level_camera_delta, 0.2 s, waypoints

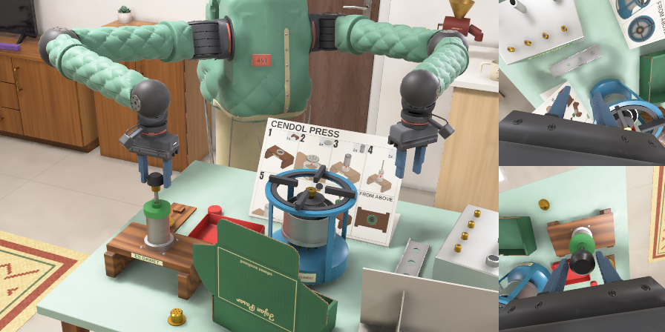R -216 719 1330, 0 100 0, -92 0 39, 52. L 392 691 1339, 0 100 0, -89 0 -46, 42. Base. Camera 992, 1 45 89, 100 -1 0

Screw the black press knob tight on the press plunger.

R500500500500448500500 L500500500 B500500500
